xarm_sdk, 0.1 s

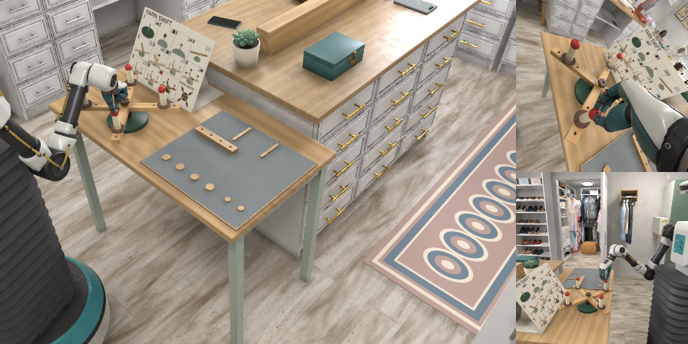R 466 -204 974, 1 0 -100, 86 51 1, 10, tips 15 33 125, 24 58 125, 6 59 125, -10 40 66, -21 39 59. Base. Camera -651 -1319 2088, 65 32 -69, 45 -89 2
arm.set_servo_cartesian([466.1, -203.8, 973.6, 179.5, 0.3, 120.7])
arm.set_gripper_position(88)
arm.move_thumb(15.1, 33.5, 125.0)
arm.move_index(24.2, 58.0, 125.3)
arm.move_middle(6.3, 59.0, 125.1)
arm.move_ring(-10.1, 40.3, 65.8)
arm.move_little(-21.3, 38.8, 59.4)
base.move(0.0, 0.0, 0.0)

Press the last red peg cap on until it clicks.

arm.set_servo_cartesian([464.0, -204.3, 961.1, 179.8, 0.1, 120.7])
arm.set_gripper_position(0)
arm.move_thumb(15.0, 35.0, 123.9)
arm.move_index(23.7, 55.6, 125.3)
arm.move_middle(6.3, 59.1, 125.0)
arm.move_ring(-10.2, 40.3, 65.9)
arm.move_little(-21.0, 38.8, 59.4)
base.move(0.1, 0.1, 0.0)
